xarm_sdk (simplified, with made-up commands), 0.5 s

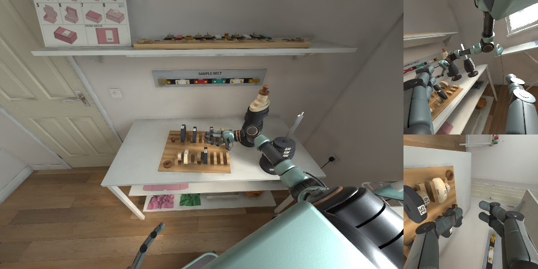R 582 -296 254, 57 74 -36, 10 37 92, 29, tips 0 -24 145, 12 23 147, -12 22 147. L 196 17 309, 15 -99 5, -90 -16 -40, 126, tips 0 75 145, 12 -74 147, -12 -74 147. Base. Head -26 43. Camera 126 -37 784, 66 -32 -68, -44 -90 0
right.set_servo_cartesian([581.7, -296.0, 254.4, 111.1, 7.9, 145.3])
right.set_gripper_position(197)
right.move_thumb(0.0, -23.6, 145.3)
right.move_index(11.5, 23.0, 147.2)
right.move_middle(-11.5, 22.3, 146.8)
left.set_servo_cartesian([195.6, 17.0, 308.6, -82.3, -66.3, -178.6])
left.set_gripper_position(850)
left.move_thumb(0.0, 75.1, 145.4)
left.move_index(11.5, -74.1, 146.5)
left.move_middle(-11.5, -74.1, 146.5)
base.move(0.0, 0.0, 0.0)
head.move(-25.8, 43.1)

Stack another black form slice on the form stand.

right.set_servo_cartesian([607.4, -305.7, 215.2, 132.6, 11.2, 147.8])
right.set_gripper_position(195)
right.move_thumb(0.0, -23.7, 145.3)
right.move_index(11.5, 23.1, 147.1)
right.move_middle(-11.5, 22.4, 146.7)
left.set_servo_cartesian([195.7, 17.0, 308.6, -82.3, -66.4, -178.6])
base.move(0.0, 0.1, 0.0)
